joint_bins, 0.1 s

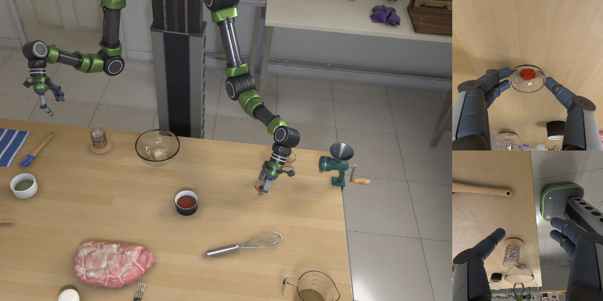R joints 44 4 123 37 -100 157, 411 -411 132, 0 26 -97, -100 0 0, 74, tips 0 -46 145, 12 44 146, -12 45 147. L joints 37 26 73 35 -75 145, 584 489 27, -1 -26 -97, 100 -3 0, 53, tips 0 36 146, 12 -34 147, -12 -35 147. Torso joints 714. Base. Camera 1695 442 1412, -67 -7 -74, -15 99 5

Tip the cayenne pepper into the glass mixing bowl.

128 128 128 128 128 128 150 128 128 128 128 128 128 128 128 128 128 128 129 128 128 128 78 128 126 127 128 130 128 128 131 127 128 128 128 128
